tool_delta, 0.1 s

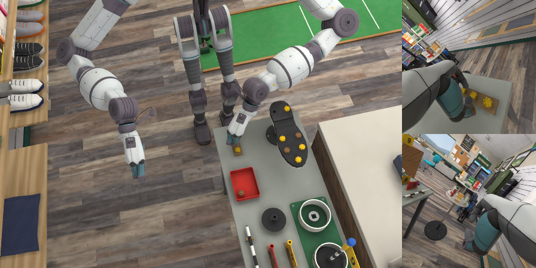R -323 1264 532, 3 93 -37, 16 -37 -92, 13, tips 24 35 134, 26 82 136, 9 54 93. L 33 1452 766, -2 100 -4, 50 5 87, 13, tips 24 -35 133, 26 -82 135, 9 -54 93. Base. Camera 2255, -7 88 48, 100 8 0

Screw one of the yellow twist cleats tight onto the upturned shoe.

R500500500500500500501t500500500i500499500m500500500 L501499507500500500501t500500500i500501500m500500500 B500500500
